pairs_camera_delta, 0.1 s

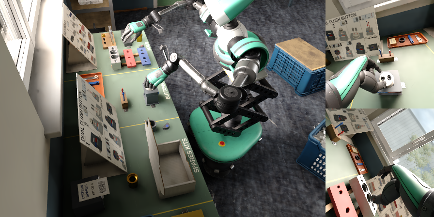R -211 -412 1671, -61 61 51, -56 13 -82, 61, tips 15 9 124, 24 85 126, 6 84 125, -10 40 66, -21 39 59. L -65 -125 1453, -21 44 87, 84 -38 39, 17, tips 15 -24 125, 15 -69 125, 7 -44 69, -10 -39 62, -21 -39 56. Base. Camera 1047, 0 -71 -70

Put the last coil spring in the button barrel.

R: grip=-1 thumb thumb_x=+0 thumb_y=+0 thumb_z=+0 index index_x=-1 index_y=+1 index_z=-1 middle middle_x=+0 middle_y=+1 middle_z=+0 ring ring_x=+0 ring_y=+0 ring_z=+0 little little_x=+0 little_y=+0 little_z=+0 | L: grip=-1 thumb thumb_x=+1 thumb_y=+1 thumb_z=+0 index index_x=+0 index_y=+0 index_z=+0 middle middle_x=+0 middle_y=+0 middle_z=+5 ring ring_x=+0 ring_y=+0 ring_z=+2 little little_x=+0 little_y=-1 little_z=+3 | base forward=+0 left=+0 turn_left=+0.0
